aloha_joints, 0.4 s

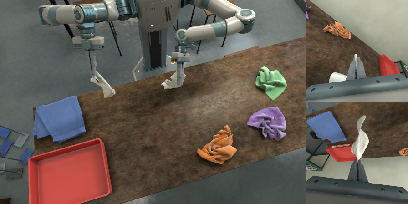R joints 149 66 -111 111 -91 95 -121, 564 -469 438, 58 -21 -79, 34 94 0, 3. L joints 104 21 -95 124 -135 81 -33, 639 -40 245, 78 -25 -57, 27 -69 67, 3. Torso joints 716. Base. Camera 1141 -300 1238, -40 7 -91, 27 96 -4
[1.815, 0.364, -1.652, 2.163, -2.356, 1.416, -0.573, 0.02, 2.596, 1.151, -1.934, 1.933, -1.582, 1.657, -2.117, 0.02, 0.716, 0.000, 0.000, 0.000]

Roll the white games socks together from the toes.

[1.732, 0.409, -1.695, 2.134, -2.431, 1.423, -0.521, 0.00, 2.596, 1.152, -1.934, 1.933, -1.582, 1.657, -2.117, 0.04, 0.716, 0.000, 0.000, 0.000]
